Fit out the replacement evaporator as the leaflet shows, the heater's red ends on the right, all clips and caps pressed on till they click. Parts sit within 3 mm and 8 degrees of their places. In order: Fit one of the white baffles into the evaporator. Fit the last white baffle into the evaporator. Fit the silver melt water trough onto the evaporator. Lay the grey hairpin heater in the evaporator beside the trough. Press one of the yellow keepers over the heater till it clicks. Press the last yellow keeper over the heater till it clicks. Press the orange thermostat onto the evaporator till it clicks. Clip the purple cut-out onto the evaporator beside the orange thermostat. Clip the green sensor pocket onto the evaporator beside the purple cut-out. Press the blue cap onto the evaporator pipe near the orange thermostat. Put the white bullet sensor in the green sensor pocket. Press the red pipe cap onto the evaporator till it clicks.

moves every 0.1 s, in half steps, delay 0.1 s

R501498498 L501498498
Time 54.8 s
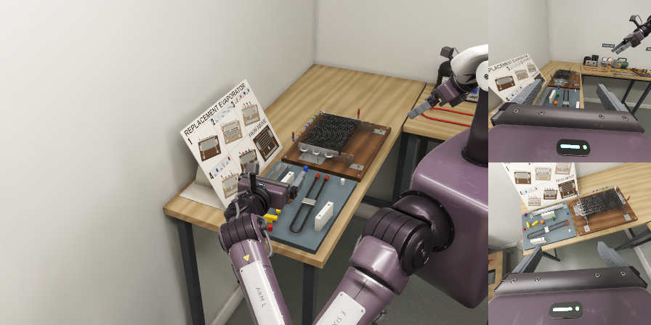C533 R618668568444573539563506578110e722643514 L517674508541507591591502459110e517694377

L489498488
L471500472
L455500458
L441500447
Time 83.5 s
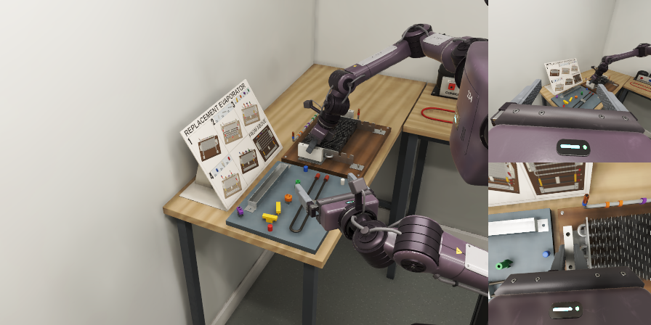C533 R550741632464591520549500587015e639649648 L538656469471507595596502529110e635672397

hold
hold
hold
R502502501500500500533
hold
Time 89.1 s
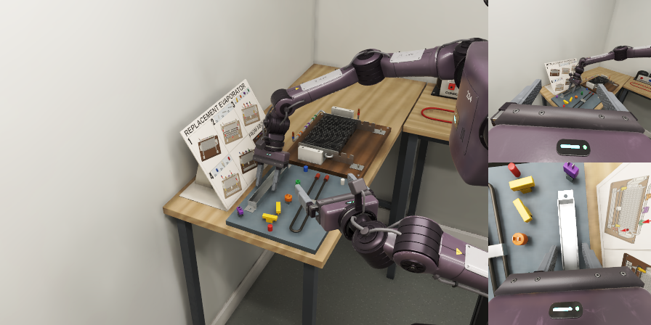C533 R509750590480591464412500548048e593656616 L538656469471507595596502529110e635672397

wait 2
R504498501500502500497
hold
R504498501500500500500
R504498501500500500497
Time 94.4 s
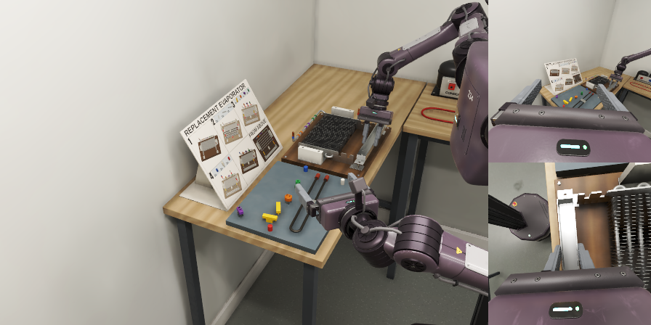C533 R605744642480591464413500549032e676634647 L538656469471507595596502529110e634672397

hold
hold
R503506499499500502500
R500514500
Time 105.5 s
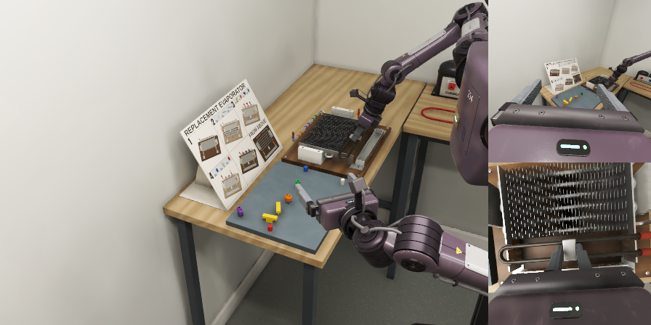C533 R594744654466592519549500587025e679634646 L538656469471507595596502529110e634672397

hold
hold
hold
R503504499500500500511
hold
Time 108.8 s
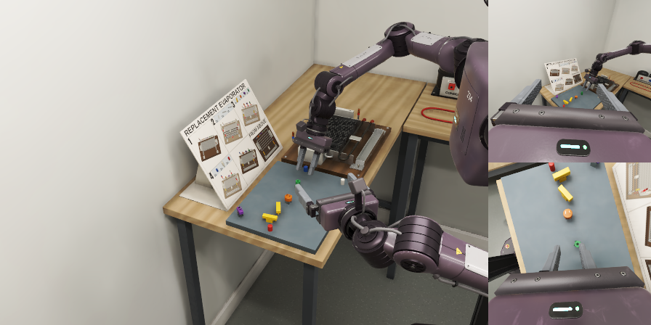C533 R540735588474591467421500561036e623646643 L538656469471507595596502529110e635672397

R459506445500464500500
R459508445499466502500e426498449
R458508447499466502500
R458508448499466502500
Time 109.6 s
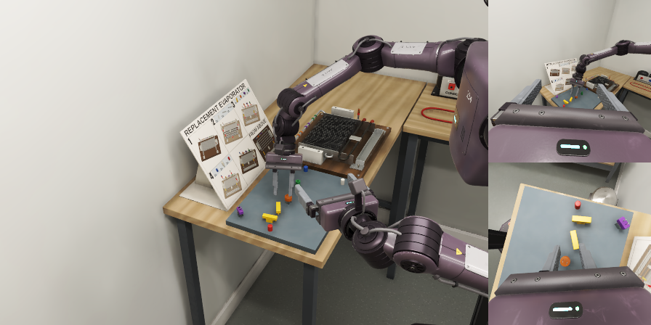C533 R521739565494590458401500514036e593647619 L538656469471507595596501529110e635672397

R484508478499484502500
R493502489
R503500499500498500500
hold
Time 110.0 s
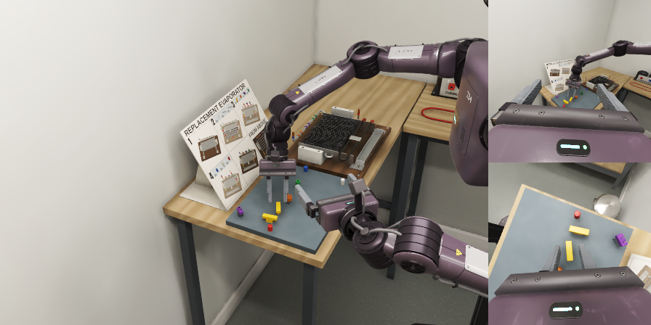C533 R518741560498590457400499504036e588647610 L538656469471507595596501529110e635672397

hold
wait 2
R503500503
hold
hold
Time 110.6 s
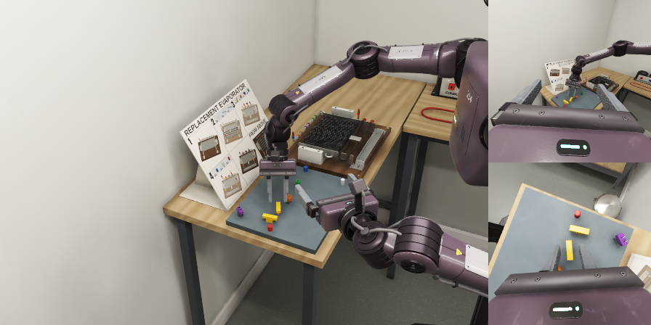C533 R518741561498590457400499504036e587647609 L538656469471507595596502529110e635672397

hold
R505510504500500500494
R505522504
R506528502499500497500
R504526501
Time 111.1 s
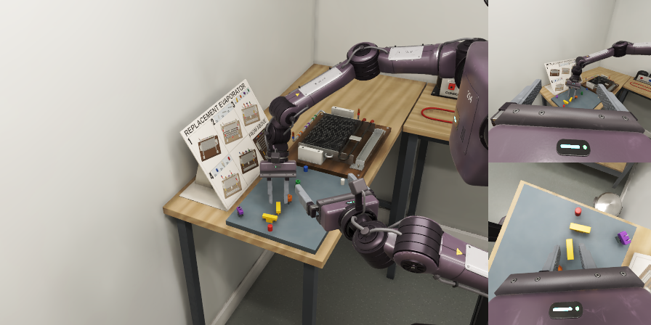C533 R518744561498590457400500504036e587649609 L538656469471507595596502529110e635672397

R504522501
R504516501
R504508501
hold
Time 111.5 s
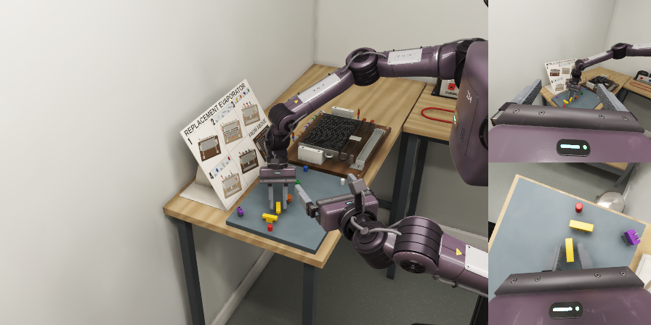C533 R518749561499590456400501504030e587651606 L538656469471507595596502529110e635672397

hold
hold
R504498501500500500470
hold
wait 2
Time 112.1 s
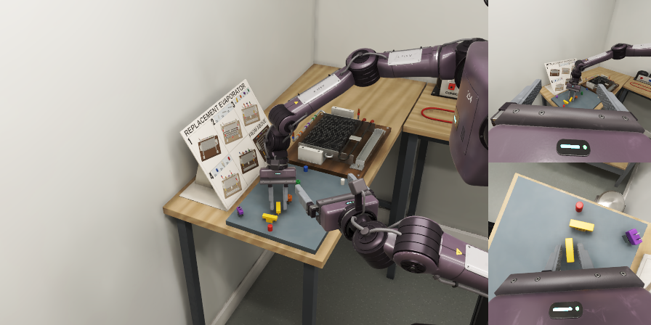C533 R518749561499590457400501504030e587652606 L538656469471507595596502529110e635672397

hold
hold
R504490501
R504472501499502502500
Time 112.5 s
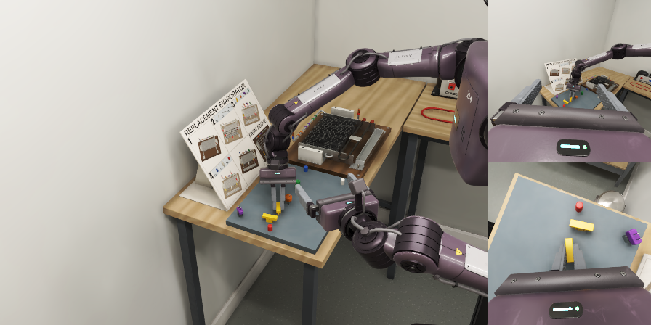C533 R518749561499590457400501504013e587652606 L538656469471507595596502529110e635672397

R511458512499506502500
R524452529500514500500
R537452548500522500500
R549458564500530500500
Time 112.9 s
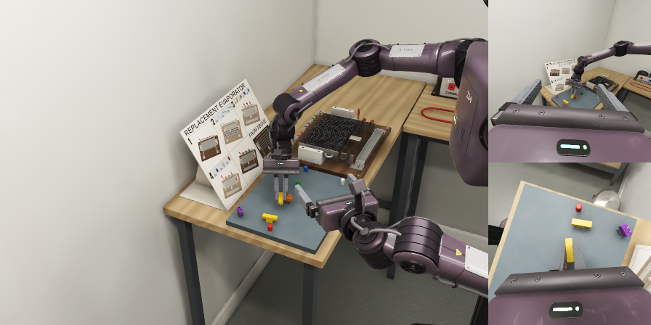C533 R521741565495590457401500512013e590648614 L538656469471507595596502529110e635672397

R557466571498534499500
R558474574498536499500
R556480573501536498500
R556484573501536498500
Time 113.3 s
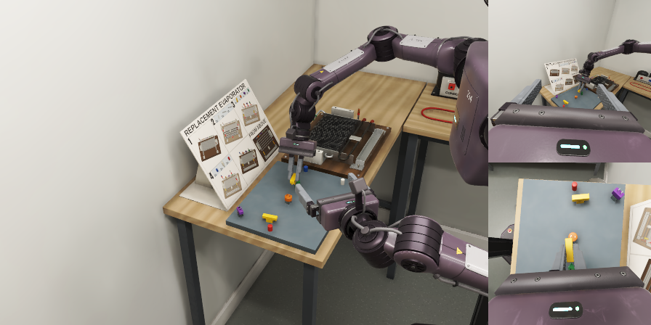C533 R533734581484590460407500537013e607645634 L538656469471507595596502529110e635672397

R556488573500536500500
R556490573500536500500
R558490574500534500500
R558494574500534500500
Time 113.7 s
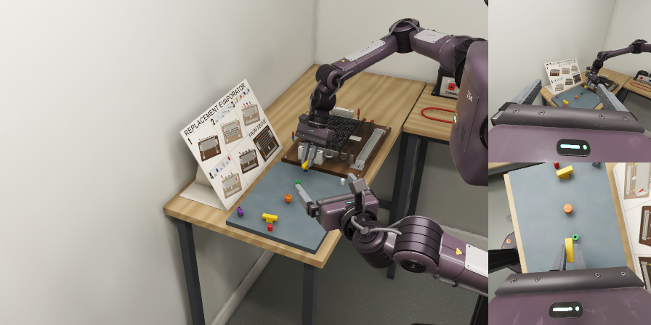C533 R545731597474590466421500561013e627643645 L538656469471507595596502529110e635672397

R558494575500536500500
R558496575500536500500
R558498574500536500500
R556498573500536500500
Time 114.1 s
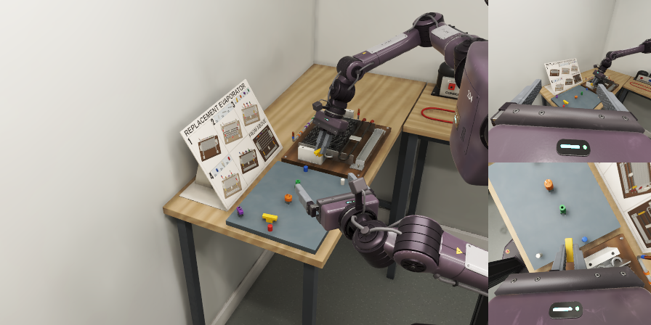C533 R557730613465590474440500580013e647641650 L538656469471507595596502529110e635672397

R558498574500536500500
R558500574500536500500
R559502576500536500500
R559502576500536500500
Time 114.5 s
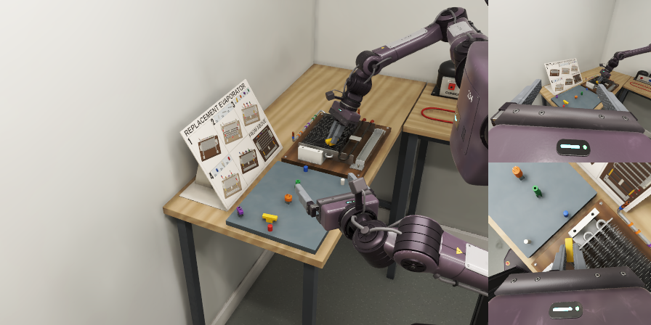C533 R570730630459590485465500594013e664638649 L538656469471507595596502529110e635672397

R558502575500536500500e561490486
R560504574500536500500e554494484
R560504574500536500500e550494483
R560504574500536500500
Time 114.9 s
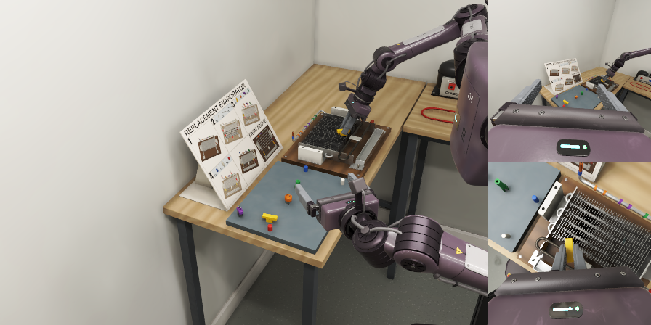C533 R582731647457590496492500600013e678635646 L538656469471507595596502529110e634672397

R560508574500536500500
R562508575503536499500
R560508574503536499500
R560510574500536500500e528500486
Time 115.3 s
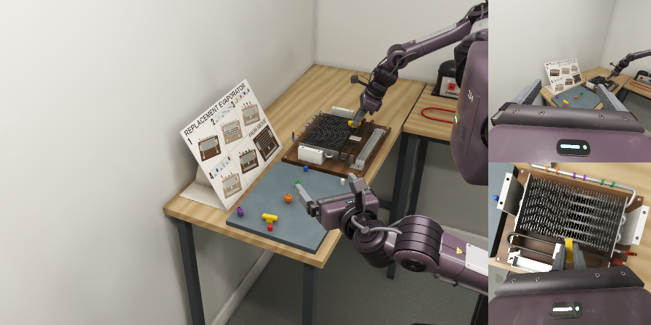C533 R595733663458590509519500598013e687632642 L538656469471507595596502529110e634672397

R556510568500534500500
R549510558500528500500
R542512547500522500500
R530510537502518501500
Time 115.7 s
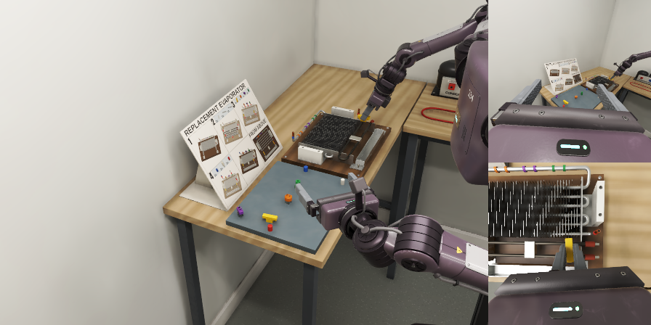C533 R607736678461590518542500591013e692632640 L538656469471507595596502529110e634671397

R520504521502512501500
R510500508
hold
hold
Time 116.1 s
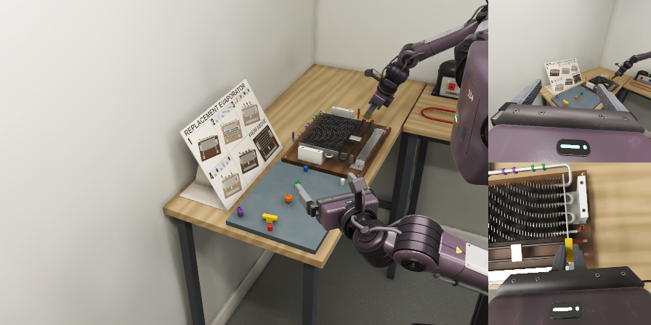C533 R610737682462590521548500588013e692632639 L538656469471507595596502529110e634671397

hold
hold
hold
R499498496
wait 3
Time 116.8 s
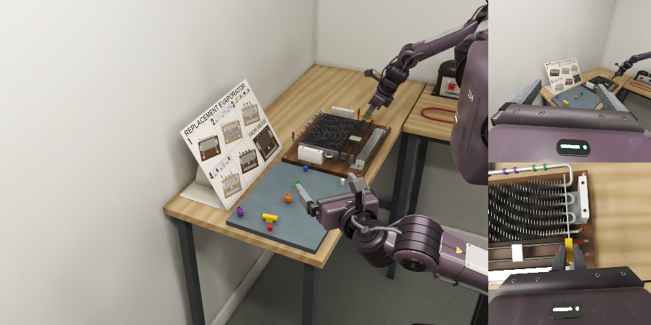C533 R610737682462590521548500588013e692632639 L538656469471507595596502529110e634671397

R503510499498502499500
R501520496499502497500
R501522498499500497500
R501518498
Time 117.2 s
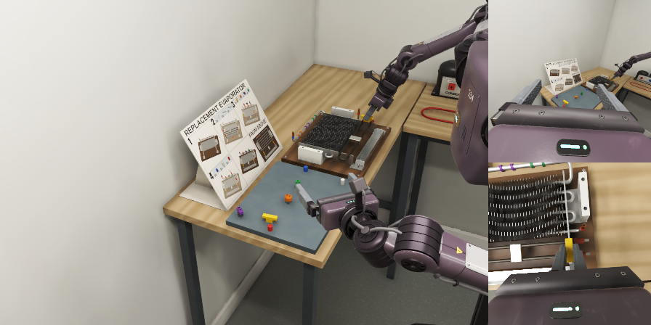C533 R610738681463590521549500587013e691632640 L538656469471507595596502529110e634671397

R501518498
R500518500500500500500e487508506
R500522500499500497500e484514510
R498530499497500495500
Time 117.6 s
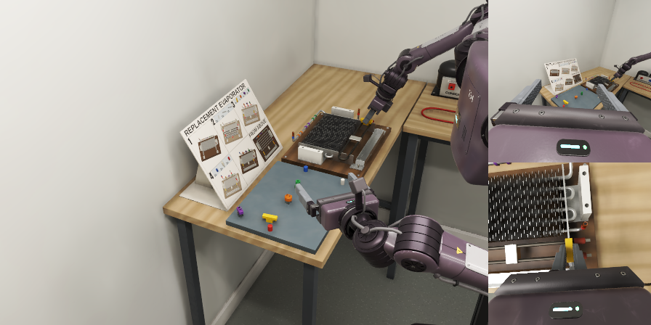C533 R609742682463590521549500587013e689633641 L539656469471507595596502529110e634672397

R498532499
R498532499496500494500
hold
hold
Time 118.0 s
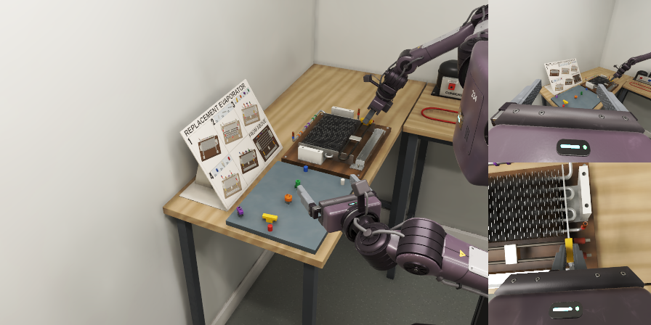C533 R609742682463590521549500587013e688634642 L539656468471507595596502529110e634671397

R500520500497500497500
R503508499499500497500
R503504499
R501500498500500500500
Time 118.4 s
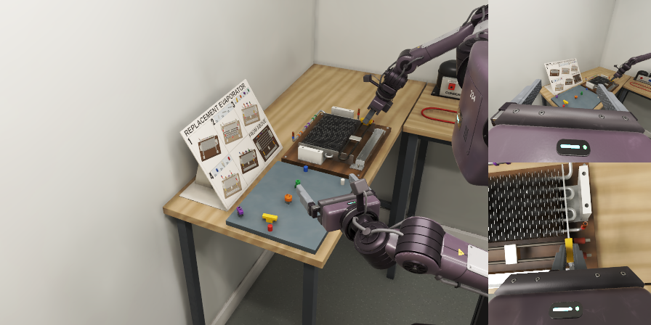C533 R609742682463591521549499587013e689634641 L539656469471507595596502529110e634671397

R501498498
R501496498
hold
hold
hold
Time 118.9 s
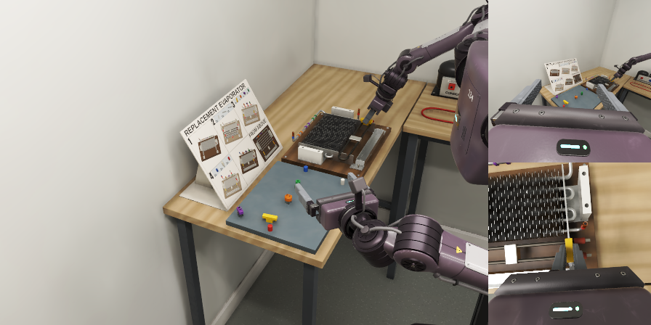C533 R609742682463591521549500587013e690633641 L538656470471507595596502529110e634671397

R501496498500500500517
hold
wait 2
R505498497
hold
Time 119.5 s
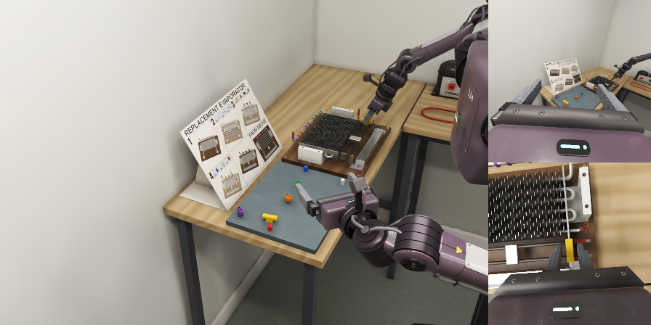C533 R609742682463590521549500587030e690633641 L538656469471507595596502529110e634671397

R503496499
R501480496
R497462491
R480458470
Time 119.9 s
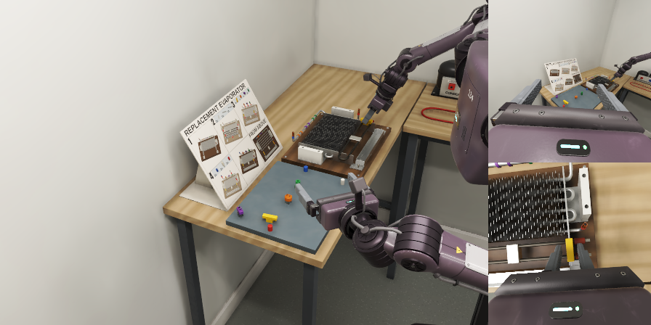C533 R609740681463591521549500587030e691633640 L538656470471507595596502529110e634671397

R461464445500498500500e500504500
R448472428e489512507
R440480420500498500500
R435486416500496500500
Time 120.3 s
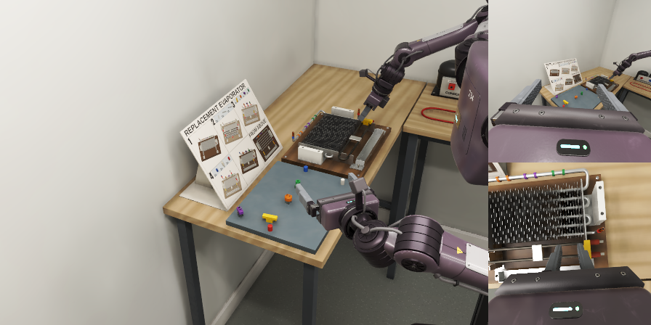C533 R602732671463591521548500588030e691633640 L538656469471507595596502529110e634672397

R435490414
R437492415498498499500
R437496415498496499500
R437498415500496500500
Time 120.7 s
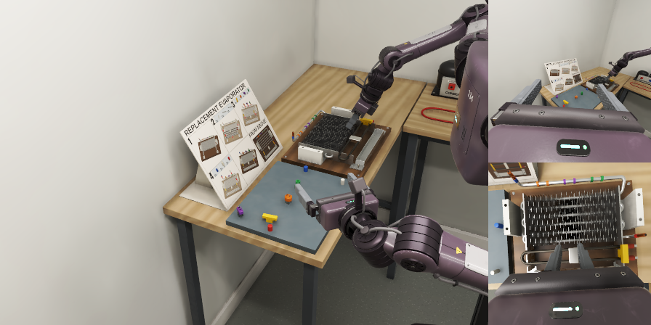C533 R587730652463591520547500589030e681635645 L538656469471507595596502529110e634672397

R437498415
R435500414500498500500
R435500414500496500500
R437502415500496500500
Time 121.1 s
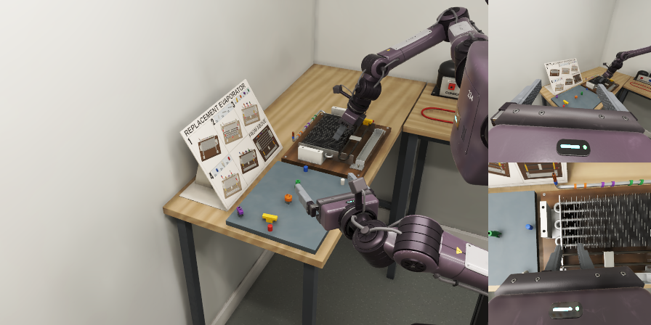C533 R573730634463591519545500590030e663638650 L538656469471507595596502529110e634672397

R437502415500496500500
R437504415e381512485
R437504415500498500500
R437504416500496500500
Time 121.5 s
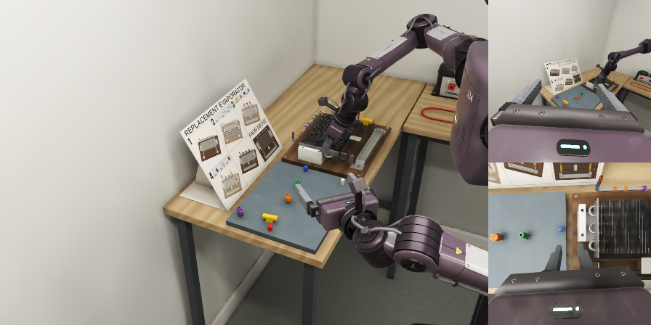C533 R558731615462591518542500591030e638642648 L538656469471507595596502529110e635672397

R437506415
R437508415499496502500
R439508415
R439510417498498499500e412510436
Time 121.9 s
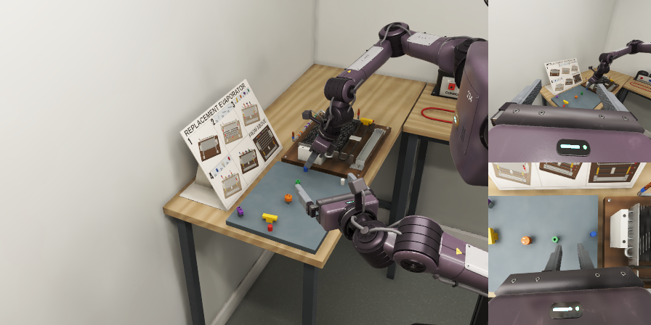C533 R546732598462591517540500592030e615645639 L538656469471507595596502529110e635672397

R439510417498496499500
R437510416
R439512417500496500500
R439514417
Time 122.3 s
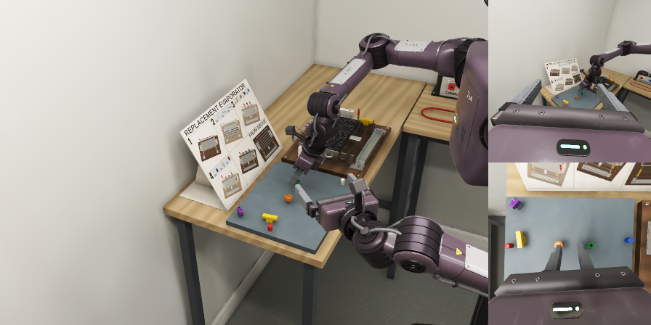C533 R530735577462591515538500593030e598648624 L538656469471507595596502529110e635672397

R442514420499496502500
R448516428
R455516439
R465514453500498500500
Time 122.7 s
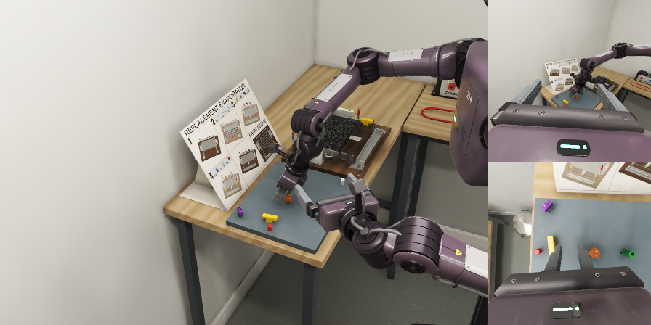C533 R516739559461591515536500593030e586652606 L538656469471507595596501529110e635672397

R475510467
R488506484
R499500496
hold
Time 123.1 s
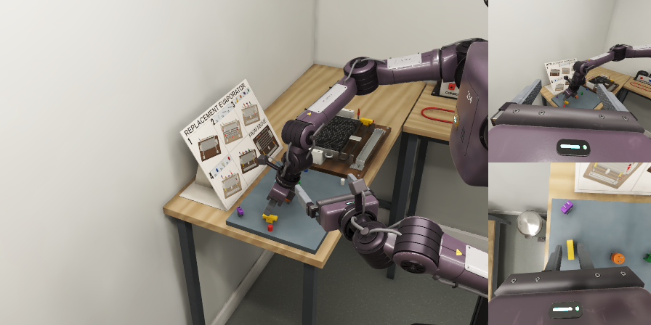C533 R510741551462591515535500594030e583653595 L538656469471507595596501529110e635672397

hold
R501498503
hold
R504504501
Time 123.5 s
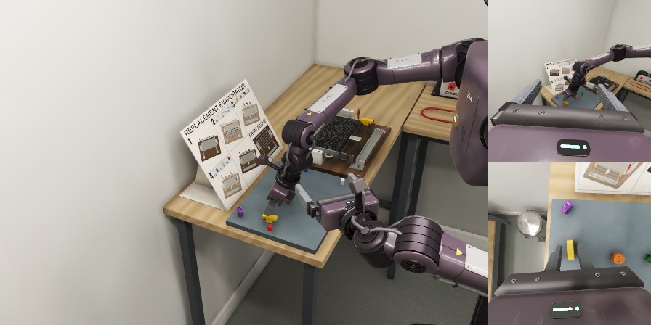C533 R510741551461591514535500594030e583653595 L538656469471507595596502529110e635672397

R505516504499500502500
R505524504
R505528504
R503526503
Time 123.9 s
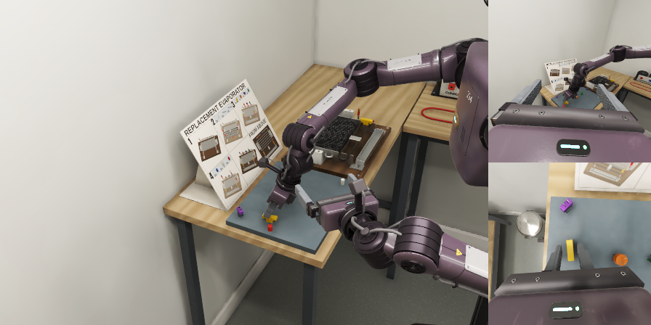C533 R510744551461591514535500594030e583655595 L538656469471507595596502529110e635672397

R502520501
R502512501
hold
hold
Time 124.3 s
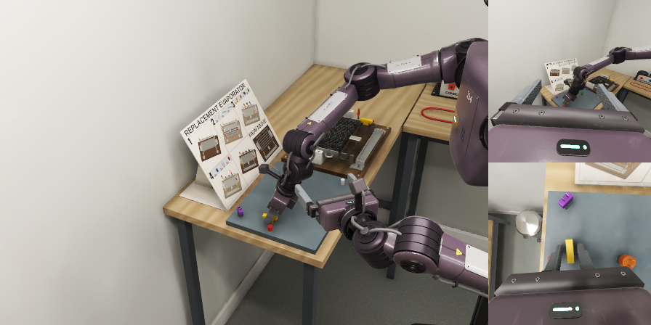C533 R510749551461591514535500594030e584657594 L538656469471507595596502529110e635672397

hold
hold
R503498503
R504498506
hold
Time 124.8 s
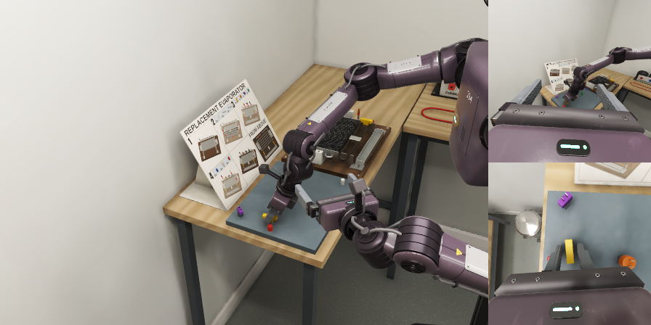C533 R510749551461591514535500594030e584657594 L538656469471507595596502529110e635672397

hold
R504498501
hold
R504498501500498500470
hold
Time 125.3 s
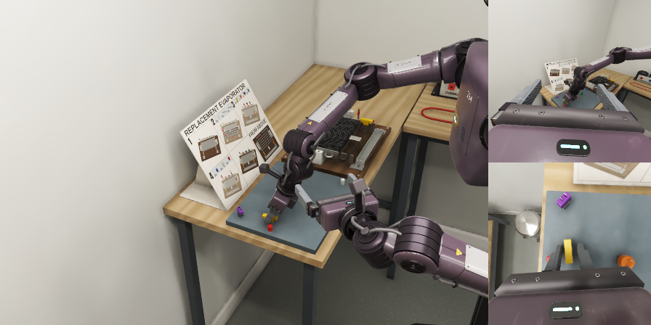C533 R510749552461591514535500594030e584657594 L538656469471507595596502529110e635672397

hold
hold
hold
hold
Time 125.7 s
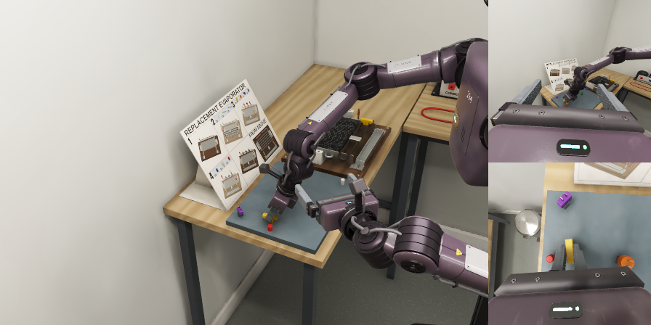C533 R510749552461591514534500594013e584657595 L538656469471507595596502529110e635672397

R503496503
R506484506
R511470512
R524460524500502500500
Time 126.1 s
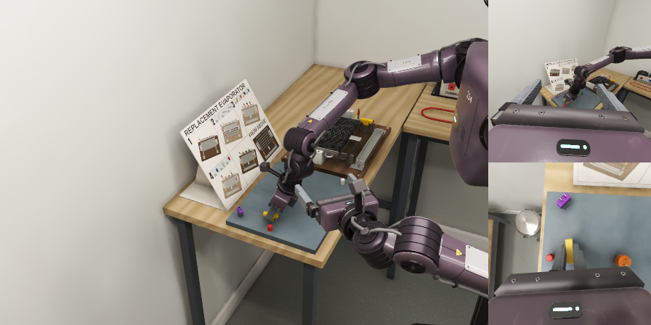C533 R511747552461591514534500594013e584657596 L538656469471507595596501529110e635672397

R539458542500504500500e511472550
R552460559500504500500e522470568
R563464571500504500500e534480576
R570470577500504500500
